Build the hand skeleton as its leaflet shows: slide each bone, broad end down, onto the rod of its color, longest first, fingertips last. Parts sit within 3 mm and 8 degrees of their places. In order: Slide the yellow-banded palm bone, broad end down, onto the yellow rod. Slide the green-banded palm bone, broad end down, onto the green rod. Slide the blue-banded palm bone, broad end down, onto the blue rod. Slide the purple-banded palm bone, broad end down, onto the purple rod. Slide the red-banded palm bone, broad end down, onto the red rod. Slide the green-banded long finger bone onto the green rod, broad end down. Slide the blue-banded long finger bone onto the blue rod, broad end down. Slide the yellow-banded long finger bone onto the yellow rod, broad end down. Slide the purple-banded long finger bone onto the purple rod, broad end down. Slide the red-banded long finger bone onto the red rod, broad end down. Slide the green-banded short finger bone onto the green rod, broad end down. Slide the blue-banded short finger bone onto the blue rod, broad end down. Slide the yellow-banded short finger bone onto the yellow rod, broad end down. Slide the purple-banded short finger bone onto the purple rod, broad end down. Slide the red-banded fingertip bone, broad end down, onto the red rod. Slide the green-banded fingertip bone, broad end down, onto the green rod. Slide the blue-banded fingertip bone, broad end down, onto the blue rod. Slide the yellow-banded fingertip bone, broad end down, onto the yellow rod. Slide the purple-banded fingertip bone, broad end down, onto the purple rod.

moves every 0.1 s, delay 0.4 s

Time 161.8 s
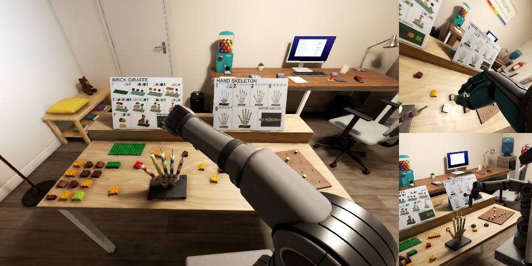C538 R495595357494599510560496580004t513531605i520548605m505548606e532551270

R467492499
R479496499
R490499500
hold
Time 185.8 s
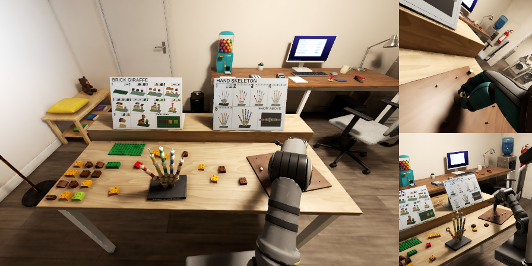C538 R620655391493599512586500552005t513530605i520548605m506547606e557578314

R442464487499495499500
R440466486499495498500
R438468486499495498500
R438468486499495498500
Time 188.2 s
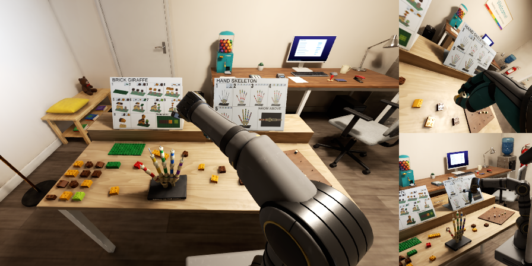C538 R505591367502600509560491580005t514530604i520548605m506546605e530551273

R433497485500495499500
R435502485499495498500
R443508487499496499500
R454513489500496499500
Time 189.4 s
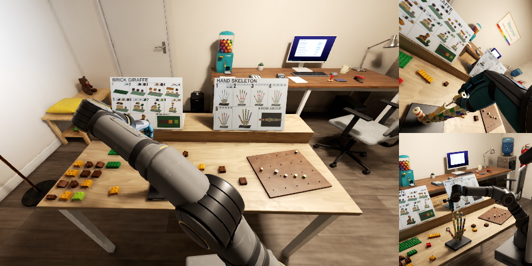C538 R452590354506599509547489588005t514530604i520548605m506546605e503561281

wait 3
R502499501t499505499
hold
hold
R503502502499500499500
R503505502498500499500
R503508502498500499500
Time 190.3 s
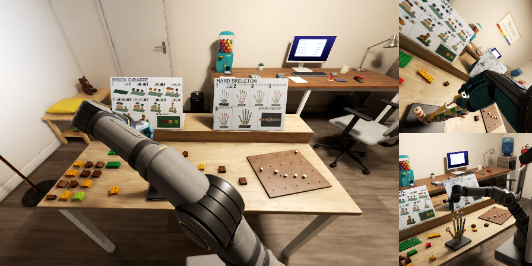C538 R455591356505599509547489587005t513530604i520548605m506546605e505562282

R503509501
R503511500
R503514500
R504520501
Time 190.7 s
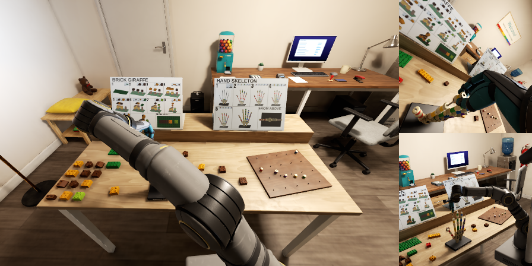C538 R455591356506599508547490587005t513530604i520548605m506547605e505562283

R504522501
R504519501
R504513501
hold
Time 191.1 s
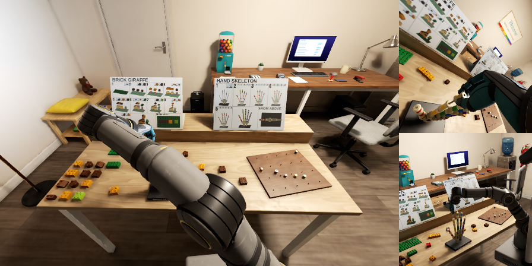C538 R456596356507600507547490588005t512530604i520548605m506546605e506561282

R502502501
hold
hold
Rt501503499i500499500m500499499
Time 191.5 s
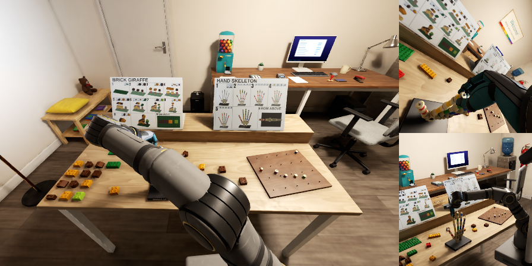C538 R454601354506600507546491588005t512529605i520548605m506546605e505560280

Rt501500500i500500501m500499500
Rt500499500i500501500m500501500
Rt500498500i500502500m500502500
Rt499498500i500503499m500503500
Rt500498500i500503500m500504500
Rt500495500i500506500m500509500
hold
Rt500497500
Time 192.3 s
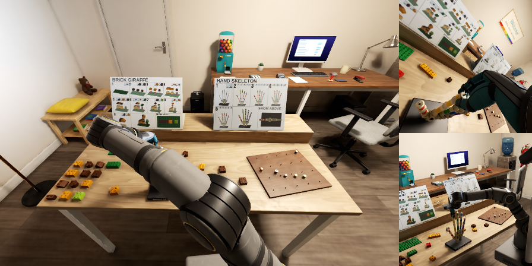C538 R457603356507600507547491588008t513527605i520549605m506547605e507561282

Ri500502500m500502500
hold
hold
R501494500t500499500i500502500m500501500
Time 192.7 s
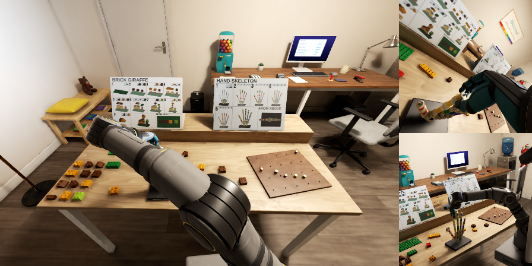C538 R457603356507600507547490588020t513523605i520555605m506555605e507561282

R500485500
R504472501
R512460502500501500500m500501500
R529462504500503501500
R547476506500505502500
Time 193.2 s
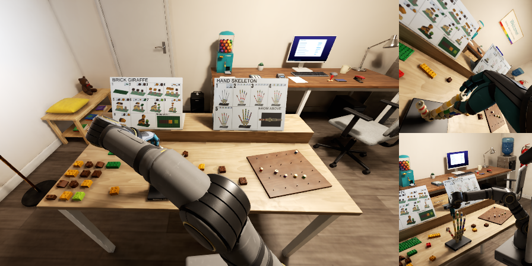C538 R457602356507600507547490588022t513522605i520557605m506557605e507561282

R561495507500505502500
R567509508500506502500
R569517508500506502500
R567522508500507502500
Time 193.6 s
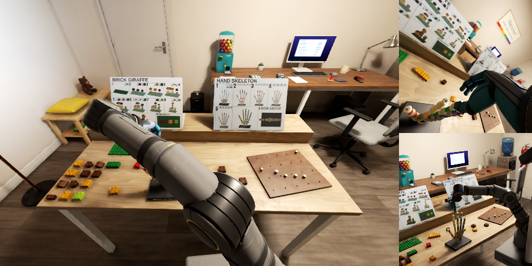C538 R461588355506600507549491587024t513521605i520558605m506558605e509557279

R567525507501507502500
R565527507501507502500
R565528507501507502500
R564528507500507502500
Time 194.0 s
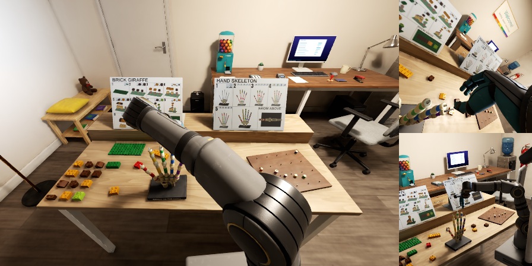C538 R487594359504600507556492583024t513521605i520558605m506558605e526552274

R565529507500507502500
R564529507500507503500
R564530507500508503500
R564530508501508503500
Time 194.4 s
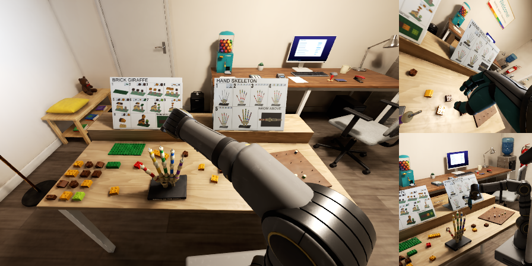C538 R506602361502600508562492578024t513521605i520558605m506558605e533551270

R564530508501508502500
R564530507501507502500
R563530507500507502500
R563530507501507502500
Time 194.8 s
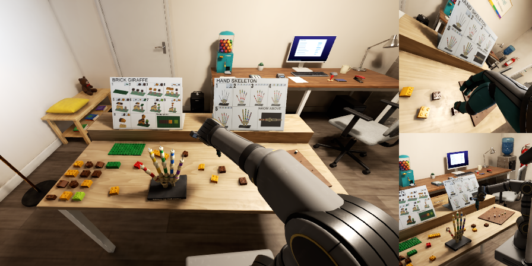C538 R528612363499600508569495573024t513521605i520558605m506558605e539550267

R563530507501507503500
R564530507501507502500
R564530507501507502500
R564530508501507502500
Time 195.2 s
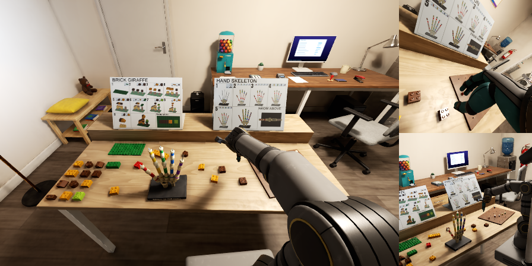C538 R549623365497600509575496566024t513521605i520558605m506558605e540550267

R563531508501506502500
R562531508501506502500
R556531508501505501500
R548529508501504501500
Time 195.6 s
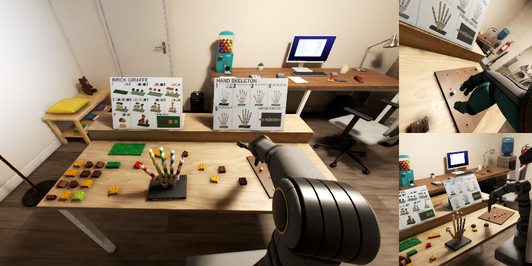C538 R573635367494599510581498559024t513521605i520558605m506558605e537552278

R535525507501503501500
R522519506
R510512504
R503506503500501500500
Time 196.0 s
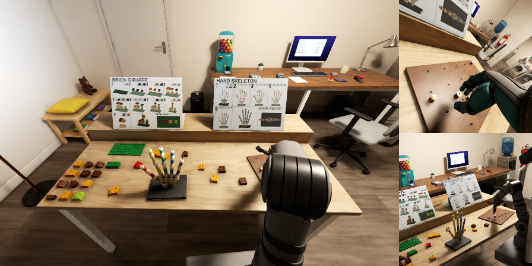C538 R593645369493599511584500554024t513521605i520558605m506558605e540557292

R501502501
hold
hold
hold
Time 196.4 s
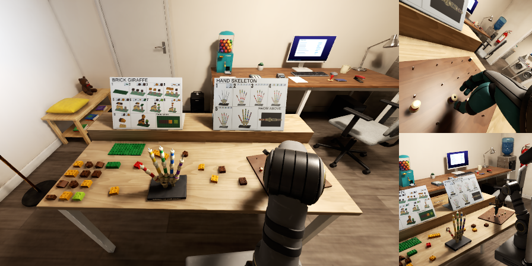C538 R598650370493599512585500553024t513521605i520558605m506558605e543559296

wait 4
R499500500
hold
hold
hold
R498505502
R497511504
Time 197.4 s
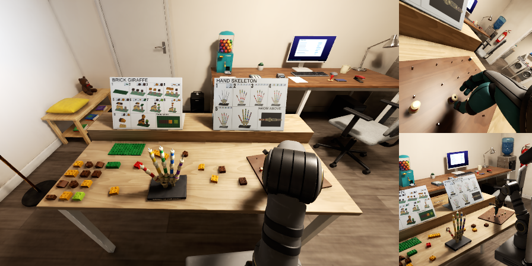C538 R598651370493599512586500552024t513521605i520558605m506558605e543560297

R496515505
R496514505
R497510503
R499505502
hold
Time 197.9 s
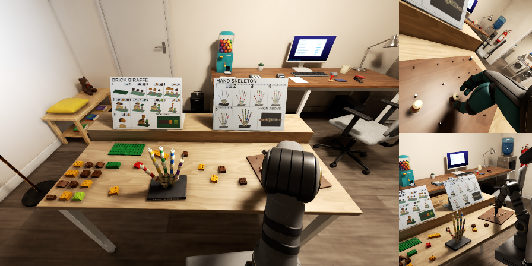C538 R598652371493599512586500552024t513521605i520558605m506558605e543560298

Rt500504500i500497500m500497500
Rt500506500i500495500m500495500
hold
Rt500506500i500495500m500495500
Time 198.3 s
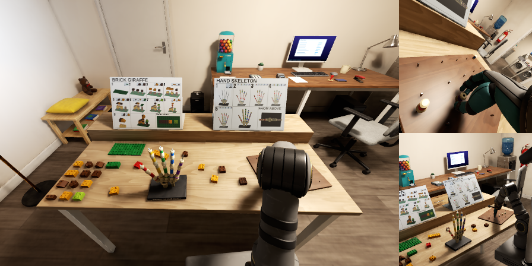C538 R597656372493599512586500552024t513521605i520558605m506558605e542562301

Rt500505500i500495500m500495500
Rt500505500i500495500m500495500
Rt500505500i500495500m500495500
Rt500501500i500495500m500499500
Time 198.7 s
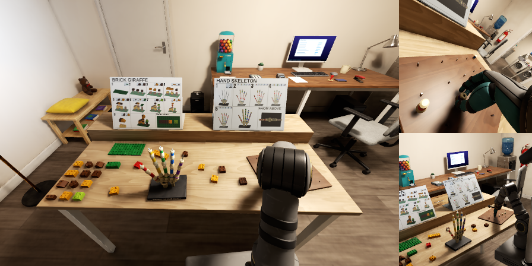C538 R597656372493599512586500552015t513526605i520554605m506554605e542562301

Rt500502499i499497500m500499499
Rt500507498i499498499m499497499
hold
hold
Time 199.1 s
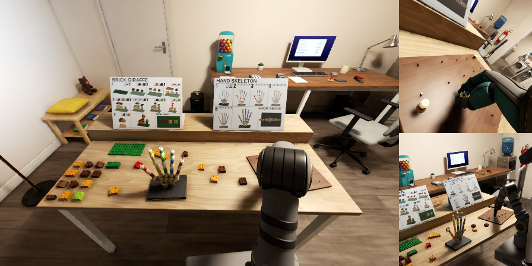C538 R597656372493599512586500552006t513530605i521548606m506549606e542562301

R500493500
R499486500t501505498m500497498
R491476499500498501500
R480470497500497501500
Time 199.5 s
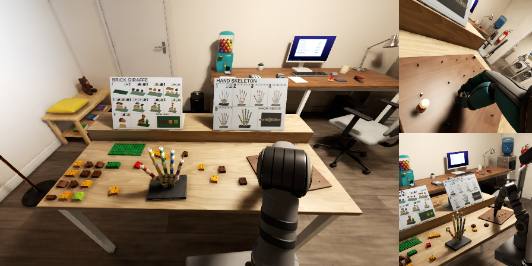C538 R597656372493599512586500552005t513531605i520548606m505549606e542562301

R464466494501496502500
R452466492501495502500
R444468491501494503500
R441470491500493504500t500506498i499497499
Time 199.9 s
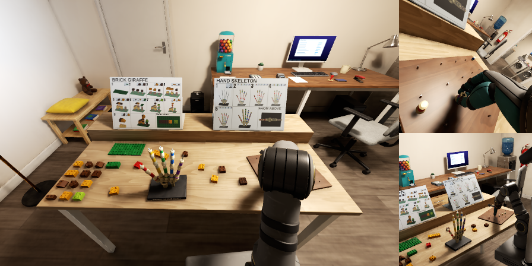C538 R596652372493599512585500552004t513531605i520548606m505549605e542560299

R440472490500493504500
R439473490500493504500
R438473490500492504500
R438473490500492505500
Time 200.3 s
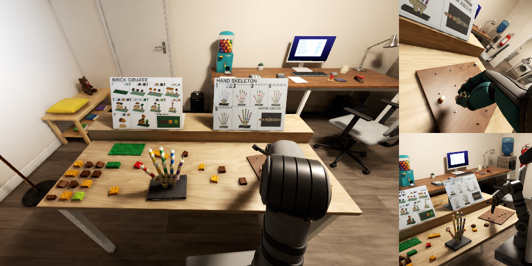C538 R582641370490599513582501557004t513531605i520548606m505549605e537554287

R439472490500492505500
R439472490501492505500
R439472491501492504500
R438473491501492504500
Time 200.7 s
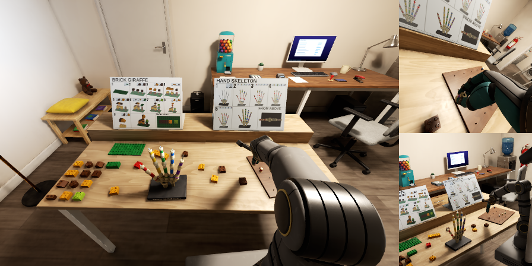C538 R561631367484598513577504564004t513531604i520548606m505549605e539551273

R439473491500492504500
R439473491500492505500
R439473490500492505500t499506499i499496499
R439473490501492504500t499505499
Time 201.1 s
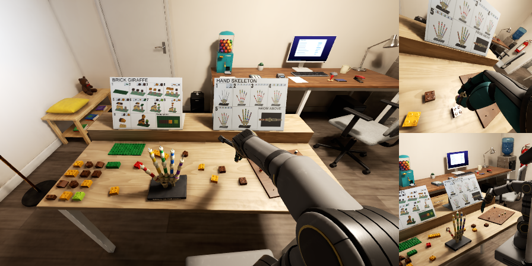C538 R537621364478597512569507572004t513531604i520548606m505549605e542550263

R440473491501493504500i500497499m500498499
R442475491501494503500i500498499
R448479492500495503500
R457484494500496502500m500497499
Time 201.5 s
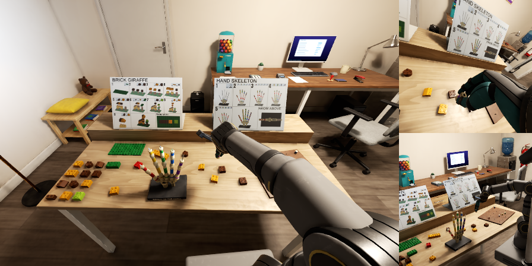C538 R518613361473596510563510577004t513531604i520548606m505549605e542550262

R469489496500497502500t500506498i499497499
R479494498
hold
R496500500500499501500t501505499i499498499
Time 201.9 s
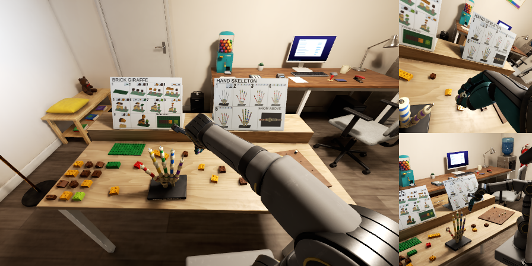C538 R498604358469595509557511582005t512531605i520548605m505549605e540550263

R500500500
hold
hold
hold
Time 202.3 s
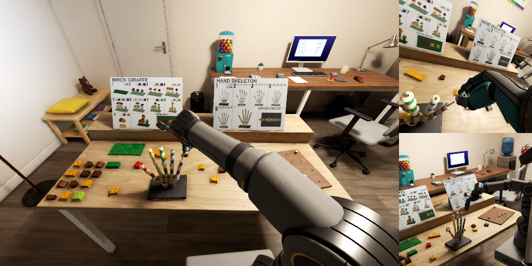C538 R489601357467594509555511583004t512531605i520548605m505549605e538550265

hold
hold
hold
R501500501
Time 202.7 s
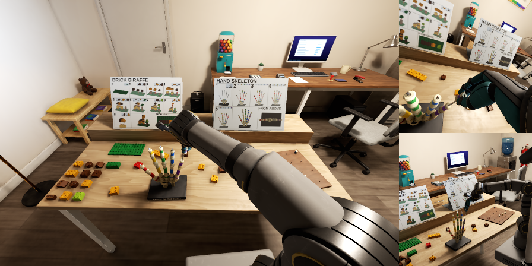C538 R489601357467594508554512583005t512531605i520548605m505549605e538550265

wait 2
R500503501496500500500
R499506501493499500500
R498508502493499500500
R497508501
R497511501
R497514500
R496518500
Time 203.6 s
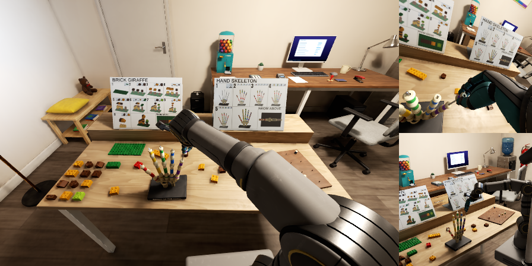C538 R489602357467594505554515583005t512531605i520548605m505549605e537550266

R495519500
R496516501
R497512501
hold
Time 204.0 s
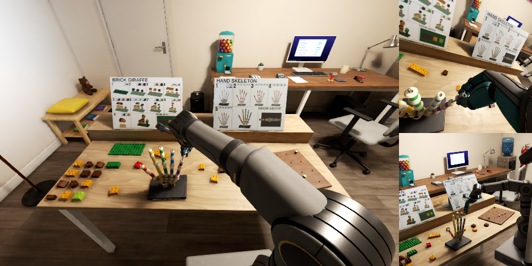C538 R487606357466594502553517583005t512531605i520548605m505549605e535550268

hold
hold
Rt500504499i500498500m500499500
Rt500501500i500499500
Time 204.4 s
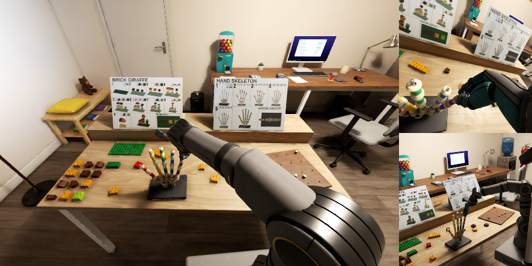C538 R486612357467594502553517583005t512531605i519548605m505549605e534550269

Rt500499500i500501500m500501500
Rt500499500i500502500m500501500
Rt500498500i500503500m500502500
Rt500498500i500503500m500503500
Rt500493500i500506500m500506500
Rt500493499i500506500m500506500
Rt501495499i500504500m500504500
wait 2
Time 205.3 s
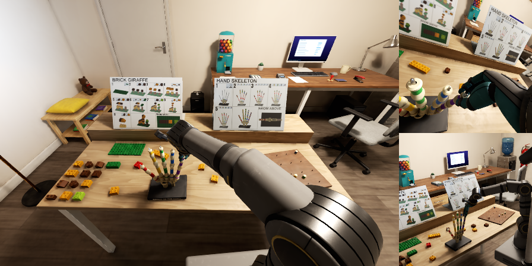C538 R486612357467594502553517583011t512528605i520551605m505551605e534550269

hold
R501498500t500499500i500502500m500501500
R503491500
R508483501
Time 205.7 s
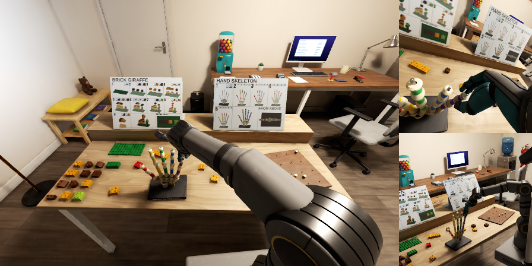C538 R486612357467594502553517583021t513522604i520556605m505556605e534550269

R520476503500500499500
R534476506500501498500
R548489508500503497500
R557506511500504497500e516500491
R560520512501504496500
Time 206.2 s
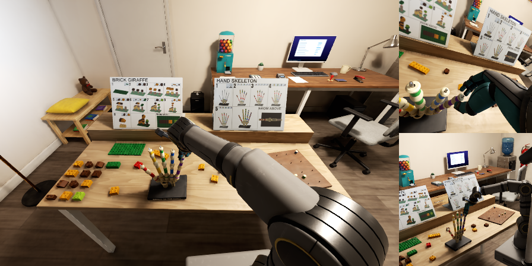C538 R488608357467594502553517583023t513521604i520558605m505557606e536550268

R560527512501504496500
R560529512501505495500
R559530512500506495500
R559530512501506495500
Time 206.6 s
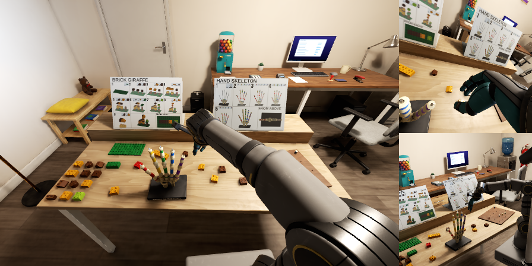C538 R503606359469595503556515581023t513521604i520558605m505557606e539550265

R559531512501506495500
R559531511501505495500
R559530512501505495500
R559530512501505495500
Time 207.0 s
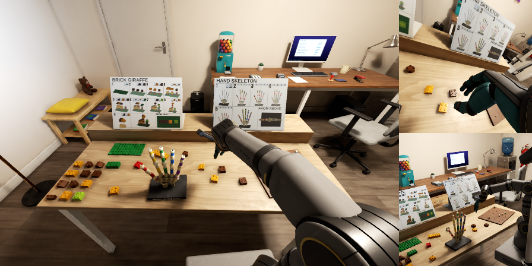C538 R526617363475597506562511577023t513521604i520558605m505557606e541550265

R559530512501506496500
R558531512501506496500
R558531512501506496500
R557531512501505495500
